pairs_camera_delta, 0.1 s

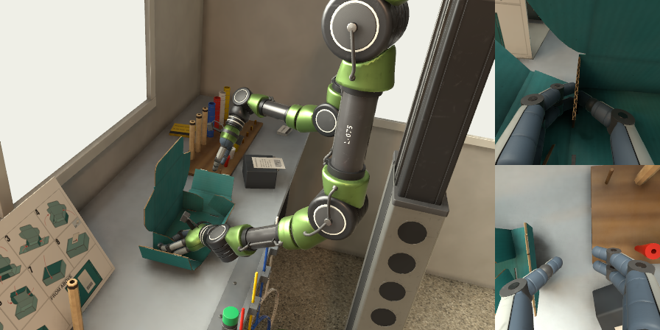R -102 -7 1620, -36 79 49, 22 -44 87, 42, tips 0 -30 145, 12 29 146, -12 29 147. L -233 230 1327, -87 29 40, 24 -46 86, 0, tips 0 5 143, 12 -9 147, -12 -9 146. Base. Camera 920, 9 -86 -51

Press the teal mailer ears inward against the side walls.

R: position x=-1 y=+0 z=+1 grip=+1 thumb thumb_x=+0 thumb_y=+0 thumb_z=+0 index index_x=+0 index_y=+0 index_z=+0 middle middle_x=+0 middle_y=+0 middle_z=+0 | L: position x=-2 y=+2 z=+1 rotation rx=+1.3 ry=-0.8 rz=+1.5 thumb thumb_x=+0 thumb_y=-20 thumb_z=-11 index index_x=+0 index_y=+20 index_z=-10 middle middle_x=+0 middle_y=+20 middle_z=-9 | base forward=+0 left=+0 turn_left=+0.0
